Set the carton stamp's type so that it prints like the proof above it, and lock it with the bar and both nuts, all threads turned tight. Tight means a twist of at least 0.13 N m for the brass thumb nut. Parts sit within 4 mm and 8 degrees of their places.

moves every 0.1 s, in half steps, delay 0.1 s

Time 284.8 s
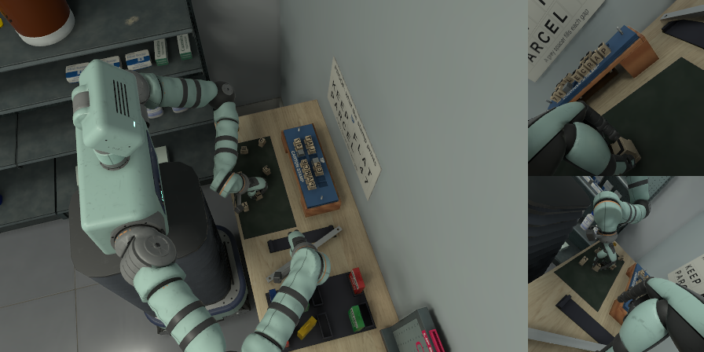C563 R510786340500600500484500599060t513489603i513588604m505536563e474728260 L482825401500600500414500449007t513476604i513449605m505463561e454770462

L498480501m500500497
L498464501
L501450502500502500500i501511496m500500497
L512436511500504500500
L526428521500506500500
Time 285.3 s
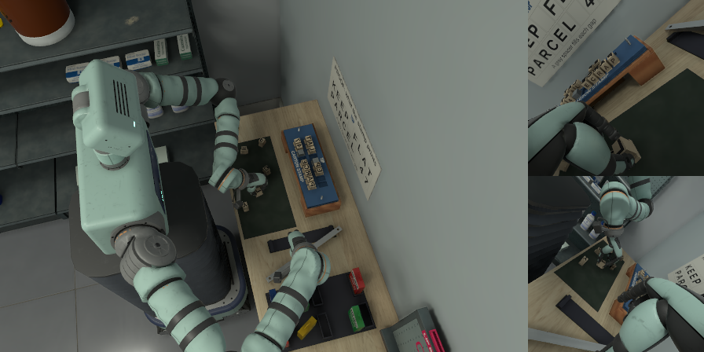C563 R509786340500600500484500599060t513489603i513588604m505536563e474728260 L483814402500600500413500450007t513476604i513449605m505463556e456766464

L545434534500510500500t501489497m500500498
L561446546500514500500
L571462555500516500500
L576476558500518498500m500500498
L580488559500518498500
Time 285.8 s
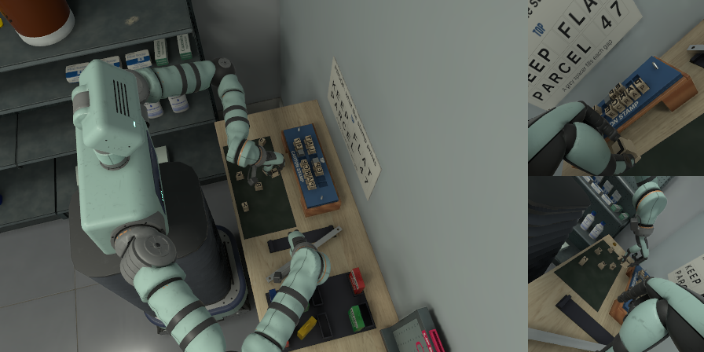C563 R510786341500600500484500599060t513489603i513588604m505536563e474728260 L501802414500600500407500462007t513476604i513449605m505463554e454756476

L578494559500518498500
L567498552500516498500
L555498543500514498500
L538498530500510500500
L520498519500506500500
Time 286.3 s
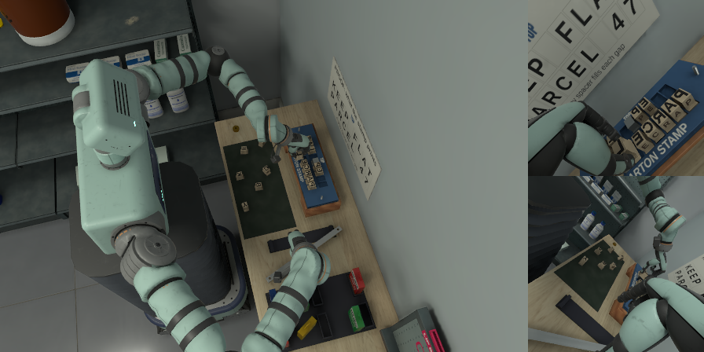C563 R510786341500600500484500599060t513489603i513588604m505536563e474728260 L518801427500600500403500475007t513476604i513449605m505463553e452752482

L508498510
hold
hold
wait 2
L498502500
L497510497500498500500
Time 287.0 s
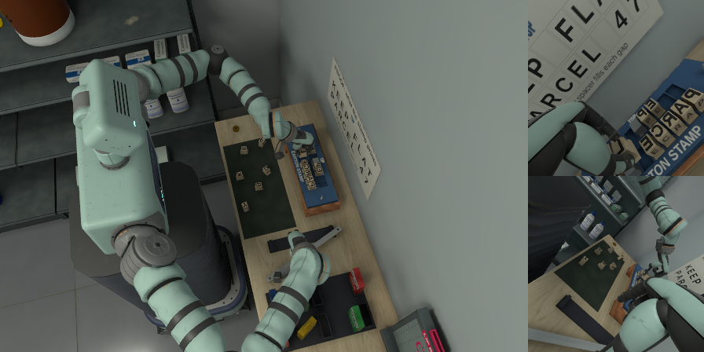C563 R509786340500600500484500599060t513489603i513588604m505536563e474728260 L520802428500600500403500476007t513476604i513449605m505463553e451752482

L496520499
L498526500500498498500
L498524500
L498518500
L498512501
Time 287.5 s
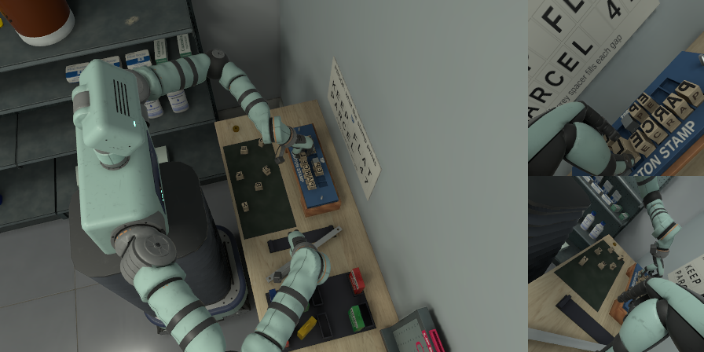C563 R509786340500600500484500599060t513489603i513588604m505536563e474728260 L520808427500600500403500475007t513476604i513449605m505463553e451756480

L498508501
L496506501
L498502501t501492498i501508498
Lt500497499i500503499
L498496500t500501500i500499500
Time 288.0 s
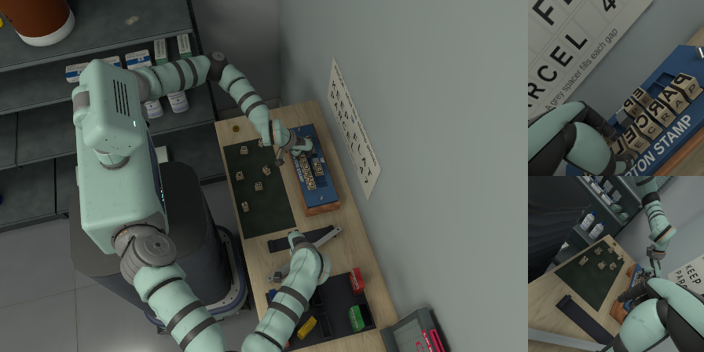C563 R510786340500600500484500599060t513489603i513588604m505536563e474728260 L520810427500600500403501475007t513476604i513449605m505463553e450757480

Lt500502500i500499500
Lt500502500i500498500
Lt500502500i500498500
Lt500505500i500494500m500500501
Lt500504500i500494500m500502503
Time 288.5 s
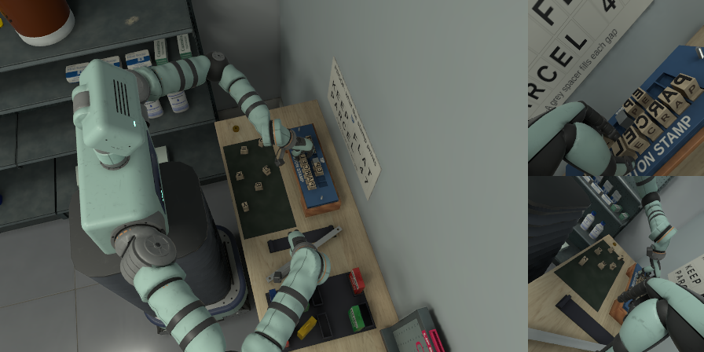C563 R510786340500600500484500599060t513489603i513588604m505536563e474728260 L520810427500600500403501475012t512479604i513445606m505463553e450757480

Lt500502500m500501506
Lm500500505
Lm500500505
Lm500499504
Lm500500502
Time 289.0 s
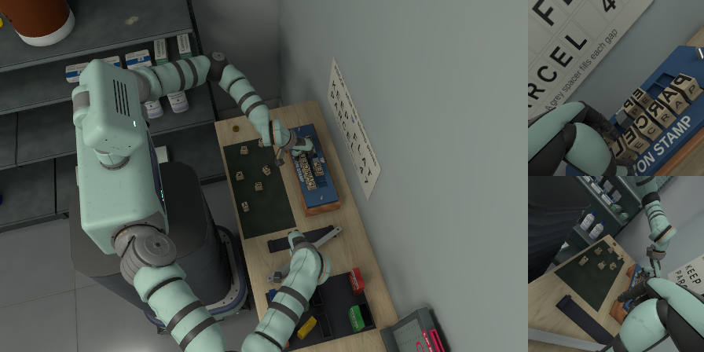C563 R509786340500600500484500599060t513489603i513588604m505536563e474728260 L520810427500600500403501475016t512481604i513440606m505464560e450757480

Lm500500502
Lm500500501
L498496501
L498490501
L498480501
L496470501500502500500e504480507
L493464504500506500500
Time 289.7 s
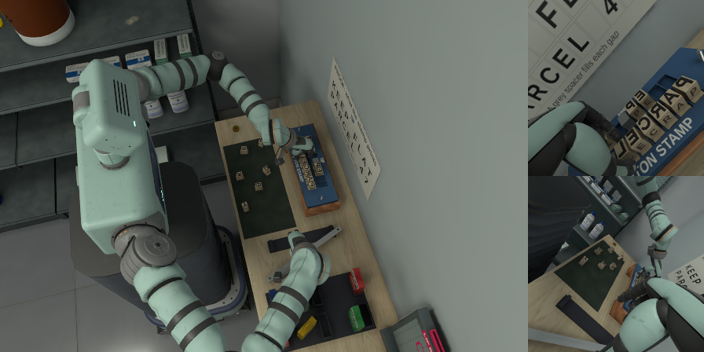C563 R509786340500600500484500599060t513489603i513588604m505536563e474728260 L520808427501600500403501475017t512481604i513440606m505464562e451755481

L487472509500520500500
L480482516500536500500
L469492523500554502500
L462496530500570502500
L457498531498578501500
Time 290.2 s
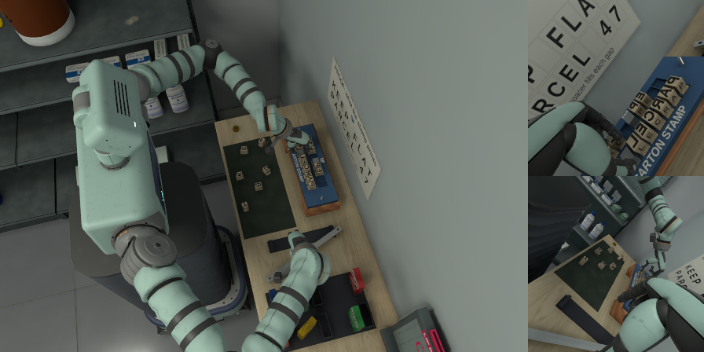C563 R510786340500600500484500599060t513489603i513588604m505536563e474728260 L516803430500600501400500501017t512481604i513440606m505464562e445750489

L455498532498582501500
L455498532500584500500
L457496532498584500500
L459496533498582501500
L459498533500582502500
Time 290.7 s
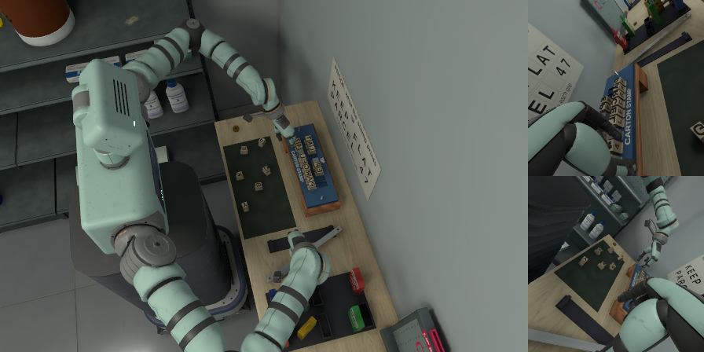C563 R509786341500600500484500599060t513489603i513588604m505536563e474728260 L503803440500600501435500576017t512481604i513440606m505464562e431741501

L457506531500584502500
L455516530498584501500
L455532530498584501500
L455544530500582502500
L458548527500576502500
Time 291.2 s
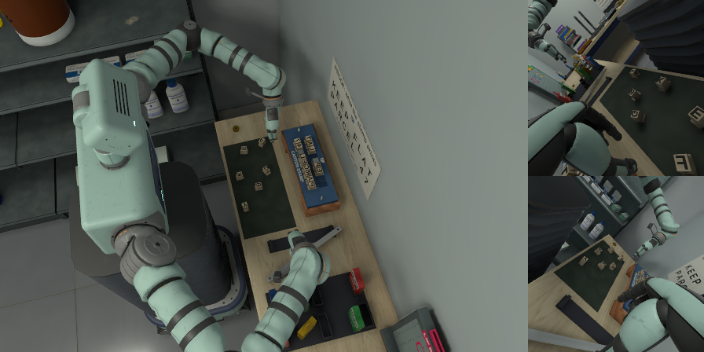C563 R509786341500600500484500599060t513489603i513588604m505536563e474728260 L492808448501600500507500600017t512481604i513440606m505464562e432747499

L466542522502564500500
L475528516502546500500
L483512510502528500500
L491502504502514500500
hold
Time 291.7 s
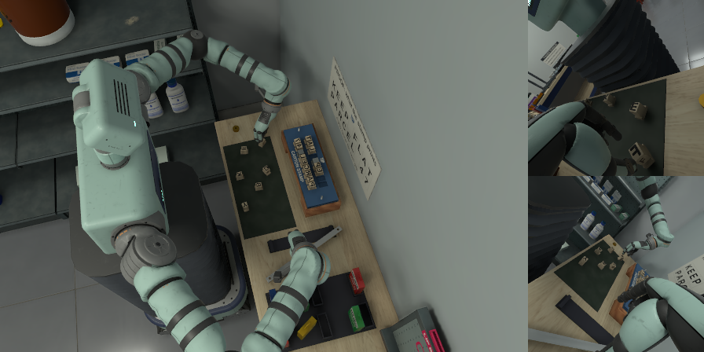C563 R509786341500600500484500599060t513489603i513588604m505536563e474728260 L485817453501600500550500587017t512481604i513440606m505464562e435751496

L498498500
hold
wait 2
L498502500
L496506499500498500500
L496514499
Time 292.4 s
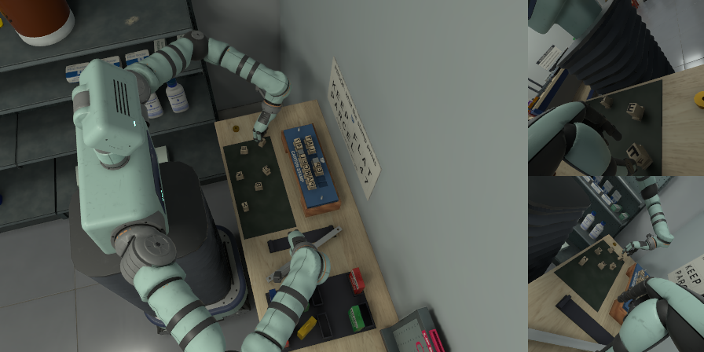C563 R509786341500600500484500599060t513489603i513588604m505536563e474728260 L485817453500600500551500586017t512481604i513440606m505464562e435751496

L496522499500498500500
L496524499
L498522500t501497500i500504500
L498516500t501495500i500506500
L498510500t500495500
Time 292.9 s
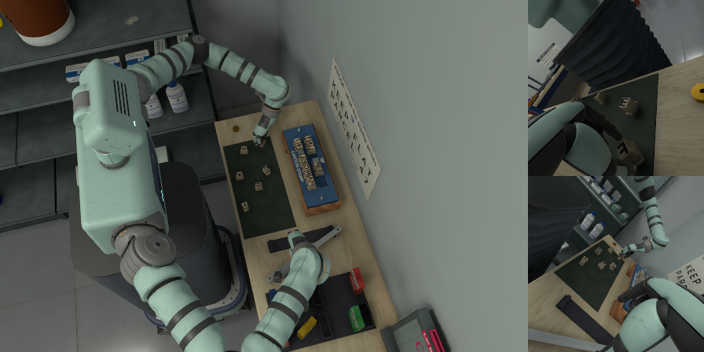C563 R509786341500600500484500599060t513489603i513588604m505536563e474728260 L485823453500600500550500587016t512481604i513441606m505464562e435755495

Lt500496500i500506500
Lt500496500i500506500
Lt500496500i500506500
Lt500498499i500504498
Lt500494498i501508497m500500498
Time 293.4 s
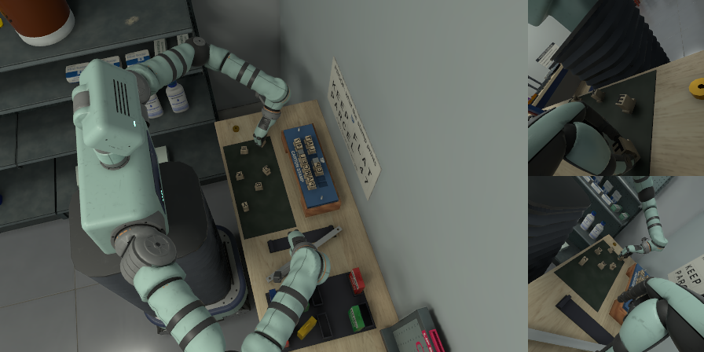C563 R509786341500600500484500599060t513489603i513588604m505536563e474728260 L485825453500600500550500587008t513476605i513448606m505464562e435756494

Lt501489497i502511496m500500497
L498498500
Lt501488497m500500497
Lm500500497
L499498498
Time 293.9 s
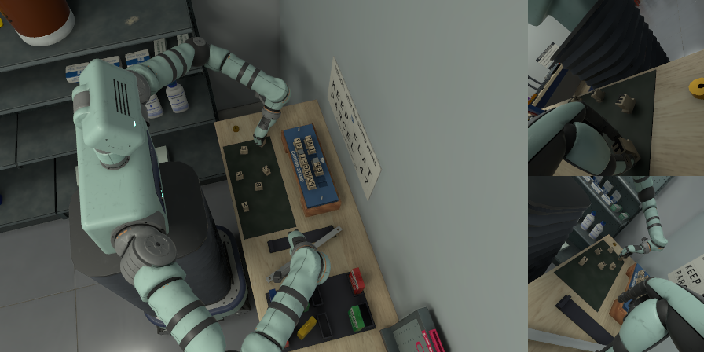C563 R509786341500600500484500599060t513489603i513588604m505536563e474728260 L485825453500600500550500587007t513475604i513449605m505463558e435756494

hold
Lm500500497
hold
hold
L498488500m500499498
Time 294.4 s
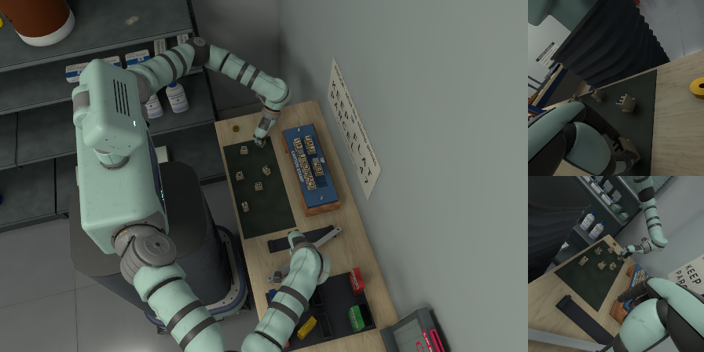C563 R509786341500600500484500599060t513489603i513588604m505536563e474728260 L485825453500600500550500587007t513475604i513449605m506463555e435756494

L498476500
L498458500500498500500
L502442499500492500500
L510428492498480500500e499458514
L519424488498466500500
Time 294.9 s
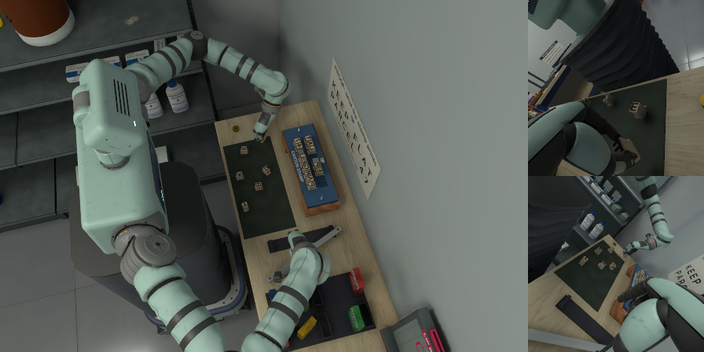C563 R509786341500600500484500599060t513489603i513588604m505536563e474728260 L486813452500600500543500590007t513475604i513449605m506462553e434749497

L533436484500446500500
L545452476500430502500
L550470473498424500500
L550486473498420500500
L550494471500418500500
